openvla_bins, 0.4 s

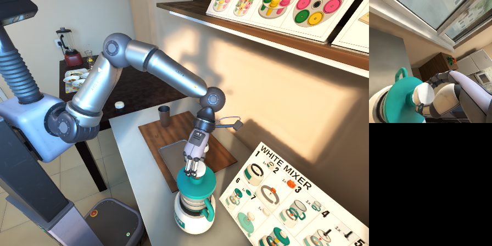R 37 130 541, 1 78 62, -53 53 -66, 43, tips 13 10 104, 21 65 105, 5 65 105, -8 36 47. Base. Camera 726, -1 -78 -62

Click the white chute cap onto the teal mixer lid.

127 129 128 128 128 128 87 129 128 128 127 128 127 128 128 128 128 129 128 128 128 128
